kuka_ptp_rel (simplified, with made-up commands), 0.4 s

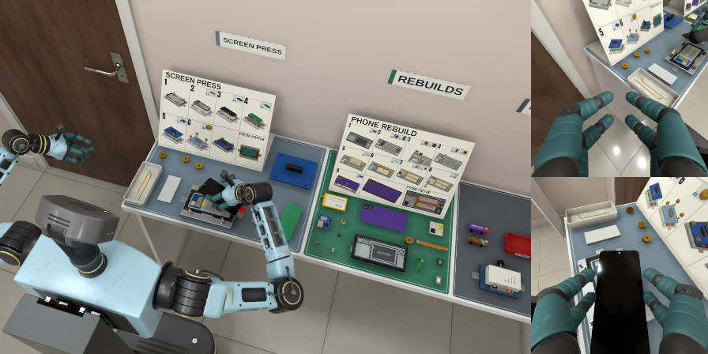R joints 29 54 -26 112 -90 70 -126, 485 -154 103, 24 68 -70, 94 -34 0, 63, tips 19 -40 131, 19 40 131, -19 42 131, -19 -41 131. L joints -11 66 25 118 -83 67 -118, 478 314 169, 54 -54 -64, -71 -71 0, 15, tips 19 16 131, 19 -16 131, -19 -16 131, -19 16 131. Torso joints 673. Base. Camera -231 -473 1399, 53 12 -84, 27 -96 3

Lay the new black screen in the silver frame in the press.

R: PTP_REL {A1 4.56, A2 -6.96, A3 -5.41, A4 -7.78, A5 2.17, A6 6.28, A7 -12.25}
R: GRIP(63.7)
R: SET_middle({middle_x 0.0, middle_y -1.1, middle_z 0.0})
L: PTP_REL {A1 -0.08, A2 -0.06, A3 0.13, A4 0.12, A5 -0.05, A6 0.05, A7 0.07}
L: GRIP(15.2)
